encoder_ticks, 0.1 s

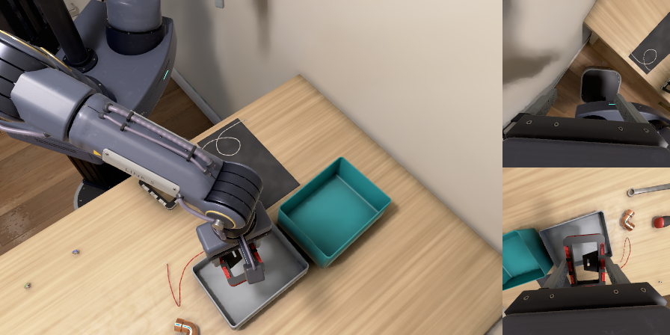R joints 19 35 9 73 -27 70 43, 536 -372 162, -1 0 -100, -72 -70 1, 69. L joints -23 -3 -5 117 -20 73 25, 318 196 255, 0 0 -100, 0 -100 0, 110. Torso joints 504. Camera 636 -587 867, -16 47 -87, 95 32 0
2267,2446,2155,2883,1741,2846,2536,69,1786,2019,1988,3378,1818,2880,2333,110,504

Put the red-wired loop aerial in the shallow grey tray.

2246,2516,2143,2873,1728,2789,2572,59,1785,2019,1989,3378,1818,2880,2333,110,504
